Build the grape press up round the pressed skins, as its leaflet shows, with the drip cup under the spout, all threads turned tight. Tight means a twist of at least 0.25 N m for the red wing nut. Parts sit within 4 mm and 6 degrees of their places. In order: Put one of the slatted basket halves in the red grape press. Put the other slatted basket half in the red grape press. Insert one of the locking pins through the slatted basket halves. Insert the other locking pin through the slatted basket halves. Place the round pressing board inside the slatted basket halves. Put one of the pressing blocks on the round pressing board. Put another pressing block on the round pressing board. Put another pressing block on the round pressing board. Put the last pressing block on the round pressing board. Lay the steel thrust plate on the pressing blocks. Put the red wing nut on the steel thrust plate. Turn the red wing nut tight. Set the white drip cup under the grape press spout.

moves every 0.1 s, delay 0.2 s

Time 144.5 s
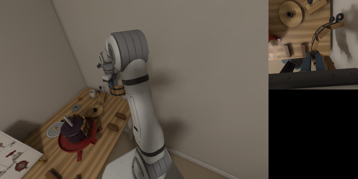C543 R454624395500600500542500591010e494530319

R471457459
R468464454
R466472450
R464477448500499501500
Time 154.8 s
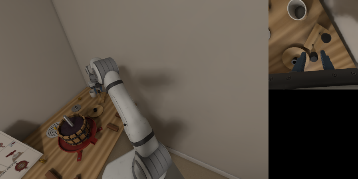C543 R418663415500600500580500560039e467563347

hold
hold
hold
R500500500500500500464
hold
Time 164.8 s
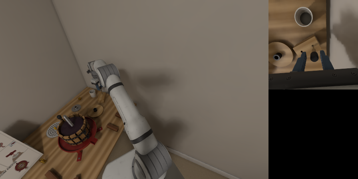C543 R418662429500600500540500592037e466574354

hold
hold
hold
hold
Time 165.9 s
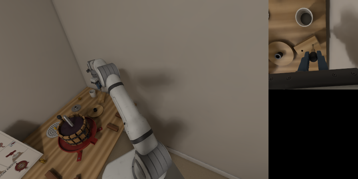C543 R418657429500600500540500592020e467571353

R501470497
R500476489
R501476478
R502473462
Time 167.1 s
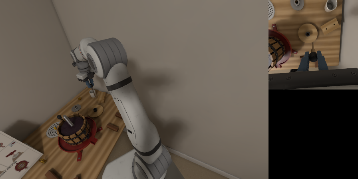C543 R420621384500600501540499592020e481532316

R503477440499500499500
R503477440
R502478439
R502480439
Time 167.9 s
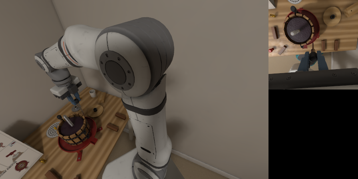C543 R423603332500600501540499592020e502520287

R500512480
R499516490
R499516497
R500510500
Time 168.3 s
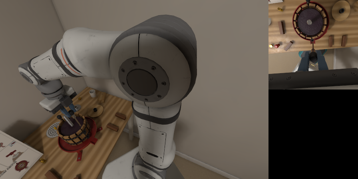C543 R423606319501600500540500592020e504519284

hold
hold
hold
R500507500
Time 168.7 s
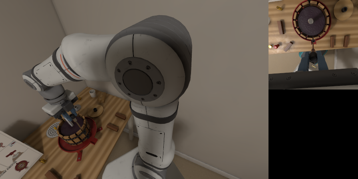C543 R423610319501600500540500592020e503520285

R501515499
R501518499501500500500
R501519500
R501520500
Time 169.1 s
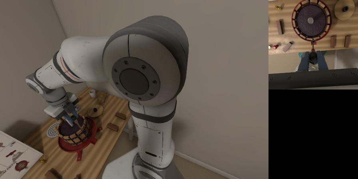C543 R424615319501600500540499592020e502520285

R500521500
R500526500
R500532500
R500534500
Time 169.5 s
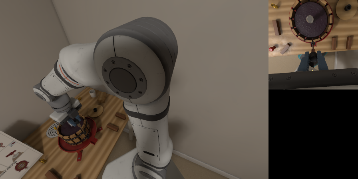C543 R424625319501600501540499592020e497521287

R500532500
R500524500
R500515500
R500507500
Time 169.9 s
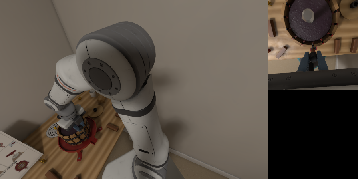C543 R424639319501600501540499592020e490522290

hold
hold
R500499500500500500512
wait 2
R501500500
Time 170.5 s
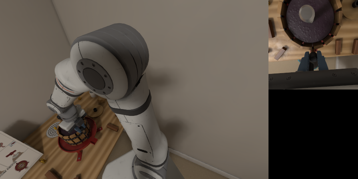C543 R424641319501600501540499592020e489523290

hold
R500500500
hold
hold
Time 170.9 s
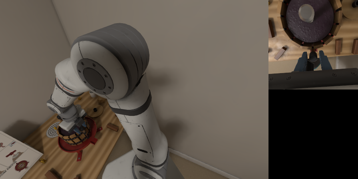C543 R424640319501600501540499592032e489523290

hold
R500491500
R500482501
R499476504
R498477509500500500503
R496482519
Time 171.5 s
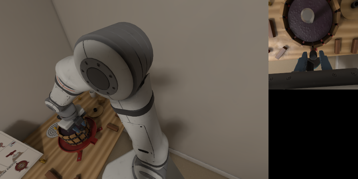C543 R424635319501600501540499592032e493522289

R495490528500500500506
R493501540
R491510550500500500503
R489518556
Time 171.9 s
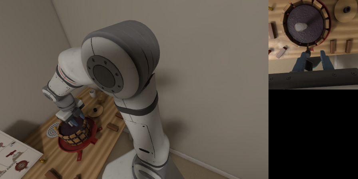C543 R422629327501600501540499592038e493522291

R489524558500500500504
R489528557
R490531556500500501503
R490534553
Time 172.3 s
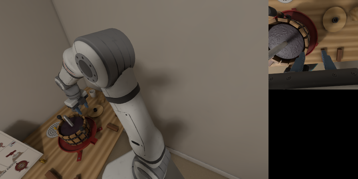C543 R417637353501600500540500592045e478530308

R490538550
R491543544
R493546537501500500503
R495547524
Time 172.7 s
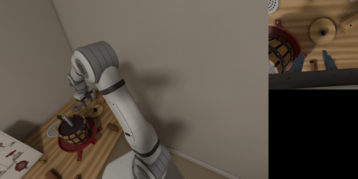C543 R413653376500600499540501592048e467544325

R497544513
R499535505
R500524502
R500512500
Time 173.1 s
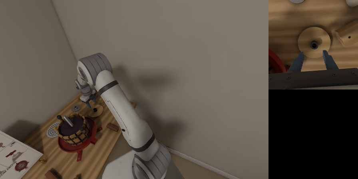C543 R411672385501600499540500592051e461555334

hold
R500500499
hold
R500501500500500500497
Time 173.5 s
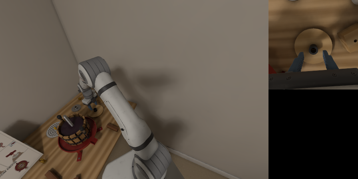C543 R411677385500600500540500592051e460557335

R500505500500500500497
R500511500500500500497
R500516500
R500519500
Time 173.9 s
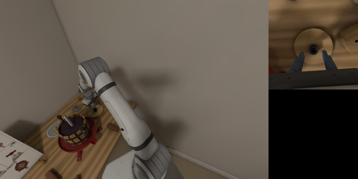C543 R411679385500600500540500592045e459558336

R500518500
R500514500
R501507500
R501502500500500500497
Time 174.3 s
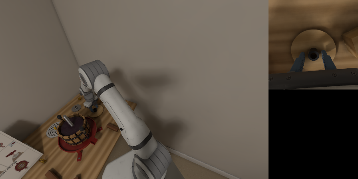C543 R411687385500600500540500592045e457562338

hold
hold
hold
hold
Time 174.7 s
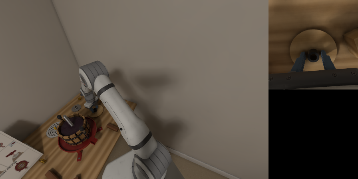C543 R411688385500600500540500592042e457563339

hold
R500499500500500500460
R500499500500500500460
R500500500500500500467
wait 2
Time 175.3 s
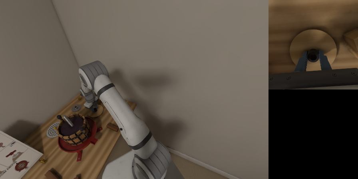C543 R411687386500600500540500592030e457563338

hold
R500491500
R500480500
R500464500
R500451500
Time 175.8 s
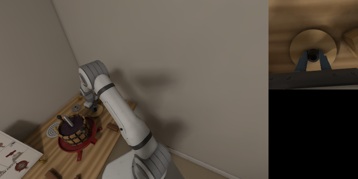C543 R411685385500600500540500592030e457562338

R500441500
R500436499
R500435498
R499435496
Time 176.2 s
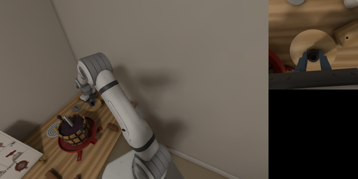C543 R411663385500600500540500592030e463552332

R498436491
R497438484
R496444475
R495451467
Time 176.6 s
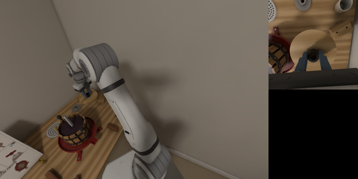C543 R411632381500600500540500592030e472538321

R494460459
R493468452
R491476444
R491483439
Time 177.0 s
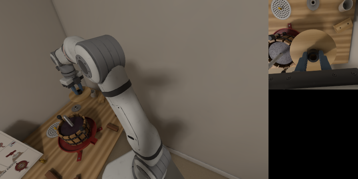C543 R408614364500600500540500592030e478530308

R491488439
R492491443
R493497454
R494502466
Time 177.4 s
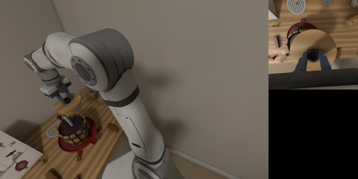C543 R404608338500600500540500592030e483525296

R496507481
R499509492
R500507498
R500502500
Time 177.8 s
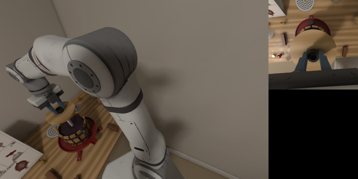C543 R403610328500600500540500592030e484525293

hold
hold
R501505500
R502510499
R502512499
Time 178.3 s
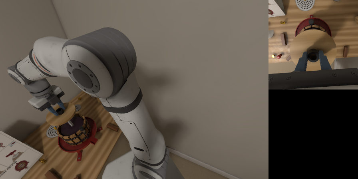C543 R403611328500600500540500592030e484525293

R500513500
R500519500
R500526500
R500530500
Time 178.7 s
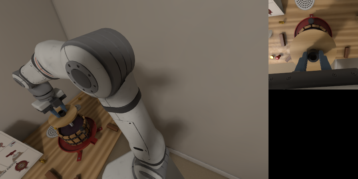C543 R403617328500600500540500592030e482525294

R500532500
R500533500
R500531500
R501524499
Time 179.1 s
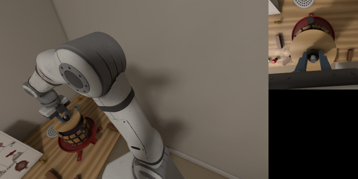C543 R403631328500600500540500592030e477528296

R500515500
R500507500
hold
hold
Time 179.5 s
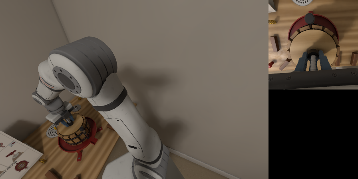C543 R403641328500600500540500592030e473530298

R501500500500500500511
hold
hold
hold
hold
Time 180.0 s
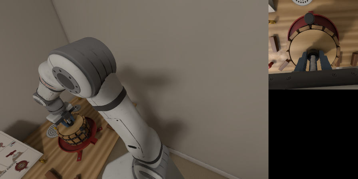C543 R403641328500600500540500592040e473530298

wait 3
R500490500
R500479500
R500465500
R501456500500499500504
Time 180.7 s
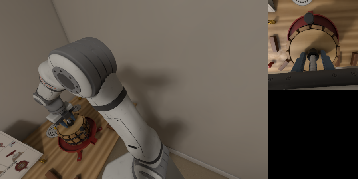C543 R403638328500600500540500592041e475529297

R505454502500495500500
R510460503500492500509
R514474504500489500500
R516489506500486500508
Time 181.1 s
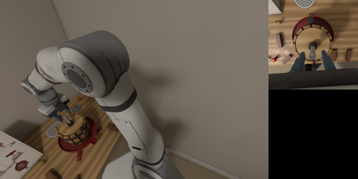C543 R405620329500600500535500594049e484525294

R522505508500481499500
R528518510500476499511
R533533511500472500500
R535545511500469500512
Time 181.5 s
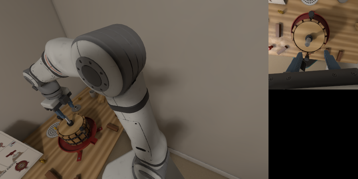C543 R413617332500600500511500599062e490523293

R536551512500469500500
R535553512500470500511
R535553511500470500500
R535552511500470500512
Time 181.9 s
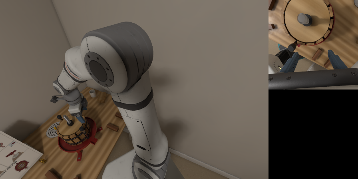C543 R428637337500600500467500594083e490523297

R535552511500470500500
R534552511500470500510
R531548510501472500500
R528542509501475500503
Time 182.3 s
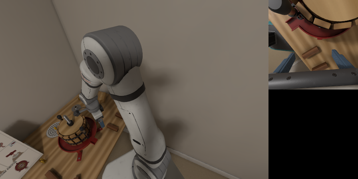C543 R441658341500600499433500574099e486526304

R522531507500481500500
R514521505500488500500
R506510502500494500500
R502502500
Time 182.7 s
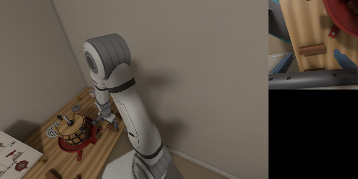C543 R453676345500600499411500546110e480533317

hold
hold
R500506500
R500514500
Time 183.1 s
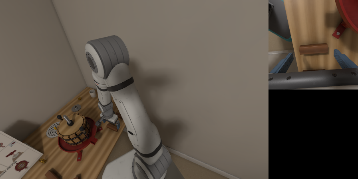C543 R455679346500600499409500541110e479534319

R500520501
R500522501
R500520500
R500516500501500500500
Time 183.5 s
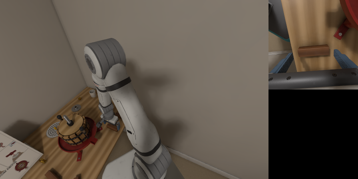C543 R455685346500600499409500541110e474539325

R500509500
hold
hold
hold
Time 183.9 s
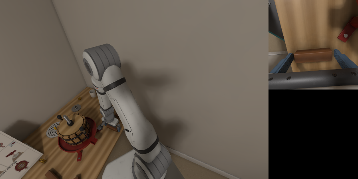C543 R455691346500600500409500541110e471543328

R500500500500500500460
R500499500500500500460
R500499500500500500460
hold
R500500500500500500460
R500500500500500500490
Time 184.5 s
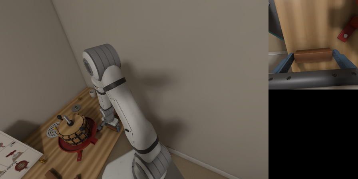C543 R455691346500600500409500541096e471543328

R500500500500500500490
R500500500500500500490
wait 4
R500492500
R500481500
R501465499
